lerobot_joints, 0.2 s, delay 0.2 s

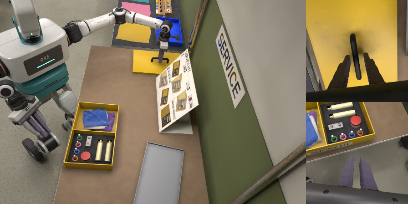R joints 120 67 -99 135 -92 76 -127, 423 -211 140, 47 15 -87, 30 -95 0, 14. L joints 122 80 -122 60 -85 92 21, 385 674 46, 0 0 -100, 68 -74 0, 34. Torso joints 238. Base. Camera 1079 -418 1131, -34 54 -77, 75 65 13
{"right_j1.pos": 120.2, "right_j2.pos": 67.2, "right_j3.pos": -98.9, "right_j4.pos": 135.1, "right_j5.pos": -91.6, "right_j6.pos": 76.3, "right_j7.pos": -127.5, "right_grip.pos": 11, "left_j1.pos": 122.4, "left_j2.pos": 80.3, "left_j3.pos": -122.1, "left_j4.pos": 59.7, "left_j5.pos": -85.4, "left_j6.pos": 92.5, "left_j7.pos": 20.5, "left_grip.pos": 27, "t1.pos": 238.1, "forward.pos": 0.0, "left.pos": 0.0, "turn_left.pos": 0.0}

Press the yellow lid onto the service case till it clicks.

{"right_j1.pos": 120.2, "right_j2.pos": 67.2, "right_j3.pos": -98.9, "right_j4.pos": 135.1, "right_j5.pos": -91.6, "right_j6.pos": 76.3, "right_j7.pos": -127.5, "right_grip.pos": 11, "left_j1.pos": 121.2, "left_j2.pos": 80.6, "left_j3.pos": -122.3, "left_j4.pos": 60.1, "left_j5.pos": -85.0, "left_j6.pos": 91.0, "left_j7.pos": 20.6, "left_grip.pos": 27, "t1.pos": 238.1, "forward.pos": 0.0, "left.pos": 0.0, "turn_left.pos": 0.0}
